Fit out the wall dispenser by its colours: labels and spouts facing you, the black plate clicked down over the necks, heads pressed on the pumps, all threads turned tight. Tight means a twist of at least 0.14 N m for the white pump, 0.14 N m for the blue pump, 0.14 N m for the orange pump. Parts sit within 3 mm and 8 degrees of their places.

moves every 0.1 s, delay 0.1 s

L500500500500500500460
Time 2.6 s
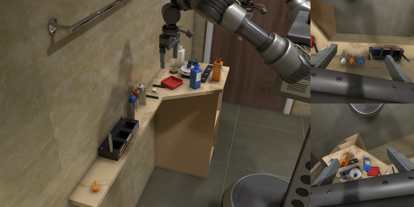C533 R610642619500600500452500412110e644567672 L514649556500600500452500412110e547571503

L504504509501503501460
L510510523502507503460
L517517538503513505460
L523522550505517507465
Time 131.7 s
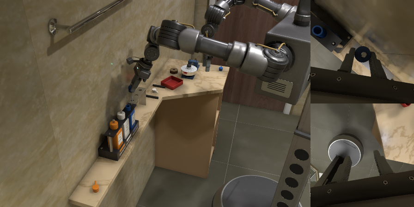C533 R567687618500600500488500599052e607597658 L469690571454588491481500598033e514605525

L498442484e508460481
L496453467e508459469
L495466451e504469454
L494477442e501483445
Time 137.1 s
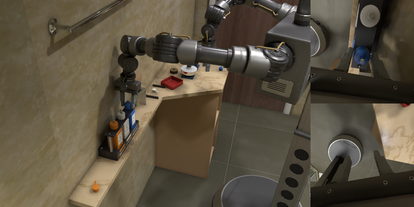C533 R567687618500600500488500599052e607597658 L467699542498600493405500531042e510612506

L500500500506460499500
L500499500503459500500e499504496
L500500501501458500500e500499499
L500500501500458500500
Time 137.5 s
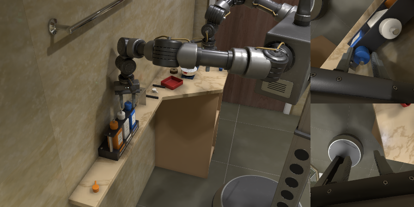C533 R567687617500600500488500599052e607597658 L467699542500600500403500474042e509613502

L500500500500458500500e500500501
L500500500500458500500
L501499500500459500500e500498501
L501500500500459500500
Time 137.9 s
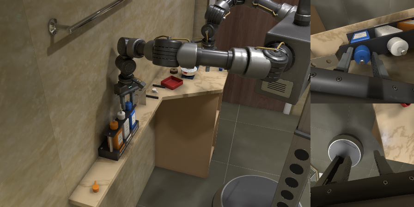C533 R567687618500600500488500599052e607597658 L467699542500600500434500425042e509613502

L500499500500458500500e500500500
L500500500500458500500e501497500
L500500500500460500500
L500500500500464500500
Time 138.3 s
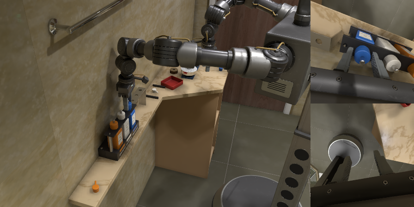C533 R567687617500600500488500599052e607597658 L467699542500600500486500401042e509613502

L500499500500477500500
hold
hold
hold
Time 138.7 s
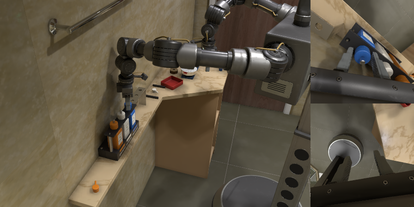C533 R567687617500600500488500599052e608597658 L467699542500600500513500401042e509614502

L501500500500502500485
L501500499500507500500
L500500499500527500500
L500500500500548500500e501490501
L501500500500561500500
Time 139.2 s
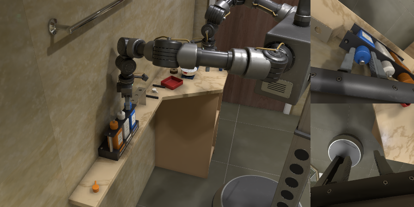C533 R567687618500600500488500599052e608597658 L467699542500600500498500400033e509613502

L501500500500564500500
L501500500500563500490
L500500500499563500500
L500500500499563500500e501497501
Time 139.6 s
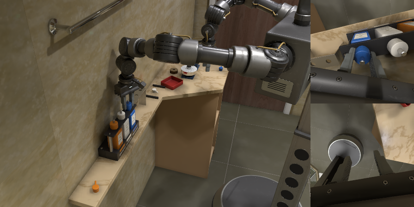C533 R567687618500600500488500599052e607597658 L467699542500600500423500437033e510609502

L501500500500563500500e500501498
L501500500500564500500e500501498
L500500500500564500500e500500500
L500500500499563500500e500501501
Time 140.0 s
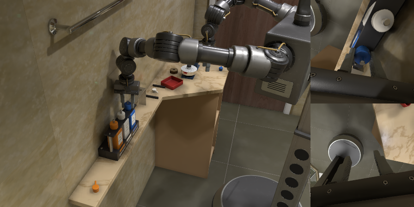C533 R567687618500600500488500599052e607597658 L467699542500600500402500520033e510608502

L500500500499559500500
L501500500500539500500
L501500500500516500500
hold
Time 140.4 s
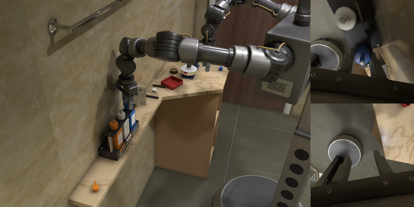C533 R567687618500600500488500599052e607597658 L467699542500600500443500582033e510608503

L500500500
hold
L500500500500499500510
L500500500500498500508
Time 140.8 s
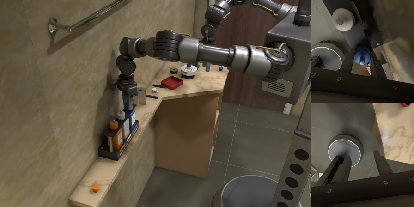C533 R567687618500600500488500599052e607597658 L467699542500600500445500584033e510608503

L500500500500484500500
L500500500500461500500
L500500500500444500500
L500500500500437500500
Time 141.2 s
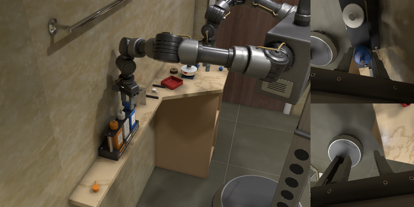C533 R567687618500600500488500599052e607597658 L467700542500600500420500560041e510609503

L501499500500437500500e499508497
L501499500500437500500e500503498
L500500500500436500500e500501499
L500500500500436500500e500500500
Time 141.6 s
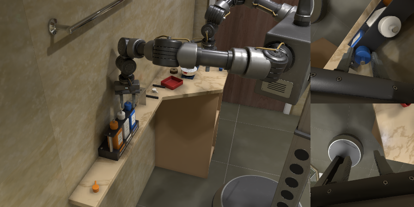C533 R567687617500600500488500599052e607597658 L467699542500600500403500476041e509613502

L500500500500437500500e500499500
L501500500500437500500e500500501
L500500500501437500500e500500498
L500500500501436500500
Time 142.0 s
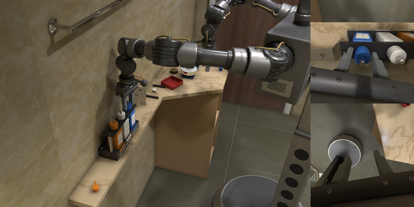C533 R567687618500600500488500599052e607597658 L467699542500600500457500410041e509613502

L500499500500449500500
L501499500500473500500
hold
hold
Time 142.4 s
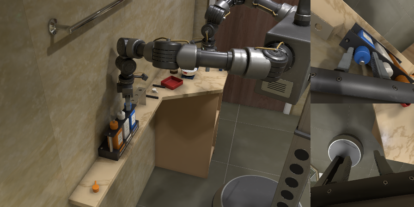C533 R567687618500600500488500599052e607597658 L467699542500600500514500401041e509615501

L500500500
L500500500500501500486
L500500500500502500500
L499500500500507500500
L499500500500527500500
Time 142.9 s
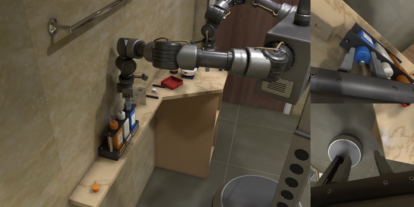C533 R567687618500600500488500599052e607597658 L467699542500600500511500401033e509615501

L500500500500548500500
L500500500500561500500e501489504
L500500500500564500490
L500500500500563501500
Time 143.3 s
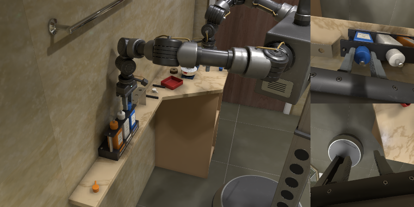C533 R567687617500600500488500599052e607597658 L467699542500600500447500415033e509613502

L500500500500563501500
L500500500499563500500
L500500500499564500500e501497502
L500500500499563500500e500502500
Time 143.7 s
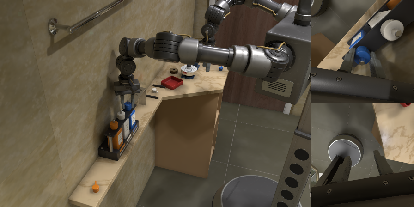C533 R567687617500600500488500599052e607597658 L467700542500600500401500487033e510609503

L500500500500563500500
L500500500500563500500e500500500
L500500500500560501500
L500500500500539501500
